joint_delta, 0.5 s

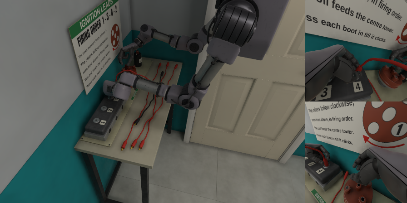R joints 25 0 75 50 -67 -19, 605 -101 945, -8 60 -79, 91 37 19, 19, tips 15 31 124, 22 65 125, 5 65 125, -11 41 63, -27 38 58. L joints 10 -7 84 40 -48 13, 579 72 914, 14 -81 -57, -99 -17 0, 10, tips 16 -33 124, 21 -58 126, 5 -57 126, -12 -43 56, -28 -40 50. Torso joints 573. Base. Camera 37 864 1647, 27 -68 -68, -93 -38 1

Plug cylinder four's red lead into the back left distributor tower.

R461480583484440183509t500496501i500504500m500503500r500500503l500500502 L499499499498497502490t503471487i499517493m500517492r500501501l500500500 B500500500
